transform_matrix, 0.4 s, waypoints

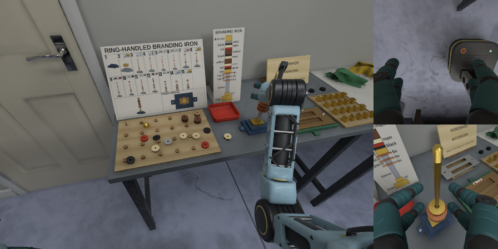R 571 -408 949, 72 -42 -55, -51 -86 0, 39, tips 19 -27 131, 19 28 131, -19 29 131, -19 -28 131. L 250 370 788, 0 0 -100, 0 -100 0, 112, tips 19 66 131, 19 -66 131, -19 -66 131, -19 66 131. Base. Head -12 45. Camera 131 -15 1303, 69 -15 -71, -21 -98 0
right matrix: 0.474 -0.510 0.718 0.571 -0.283 -0.860 -0.424 -0.408 0.834 -0.003 -0.552 0.949; gripper: 0.039; thumb: 0.019 -0.027 0.131; index: 0.019 0.028 0.131; middle: -0.019 0.029 0.131; ring: -0.019 -0.028 0.131
left matrix: 1.000 0.000 -0.002 0.250 0.000 -1.000 -0.003 0.370 -0.002 0.003 -1.000 0.788; gripper: 0.112; thumb: 0.019 0.066 0.131; index: 0.019 -0.066 0.131; middle: -0.019 -0.066 0.131; ring: -0.019 0.066 0.131
base: 0.000 0.000 0.000
head: -0.208 0.784

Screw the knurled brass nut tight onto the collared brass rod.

right matrix: 0.465 0.494 0.735 0.571 0.268 -0.870 0.415 -0.403 0.844 0.004 -0.536 0.952; index: 0.019 0.029 0.131; middle: -0.019 0.028 0.132; ring: -0.019 -0.027 0.131
left matrix: 1.000 0.000 -0.001 0.251 0.000 -1.000 -0.001 0.370 -0.001 0.001 -1.000 0.789
